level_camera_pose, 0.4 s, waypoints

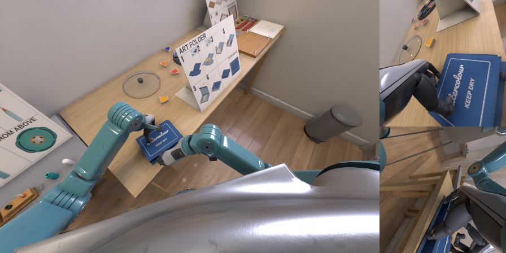R -88 510 179, -36 81 46, -79 0 -62, 57, tips 15 -2 124, 15 96 125, 6 44 74. L -166 507 263, 1 97 -23, 6 -23 -97, 37, tips 15 -11 112, 15 -82 114, 6 -43 74. Base. Camera 527, 0 86 51, 100 0 0
R478628295464581546421500438057t500500500i500500500m500500500 L458627316501597477506477403037t500500500i500500500m500500500 B500500500

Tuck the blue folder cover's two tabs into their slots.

R485620301450581531428481434035t502517495i501483495m500500499 L458628315500597478505478403033t500497501i501502500
